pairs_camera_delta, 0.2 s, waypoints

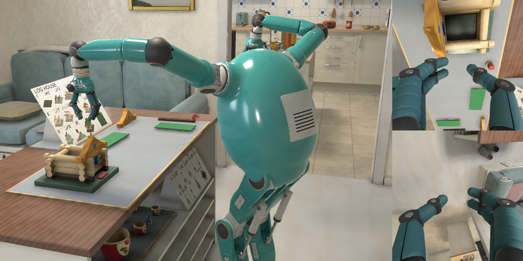R 290 -357 2390, -10 82 56, -94 -25 21, 34, tips 0 -26 145, 12 25 147, -12 25 147. L -400 -53 1632, 2 96 29, -91 -10 39, 31, tips 0 24 146, 12 -23 146, -12 -24 147. Base. Camera 669, -1 -95 -30

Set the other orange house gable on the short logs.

R: position x=+0 y=+0 z=+0 grip=+1 thumb thumb_x=+0 thumb_y=-1 thumb_z=+0 index index_x=+0 index_y=+0 index_z=+0 middle middle_x=+0 middle_y=+0 middle_z=+0 | L: position x=+0 y=+0 z=+0 rotation rx=+0.0 ry=+0.0 rz=+0.0 grip=+1 thumb thumb_x=+0 thumb_y=-1 thumb_z=+0 index index_x=+0 index_y=+0 index_z=+0 middle middle_x=+0 middle_y=+0 middle_z=+0 | base forward=+7 left=-7 turn_left=-11.8
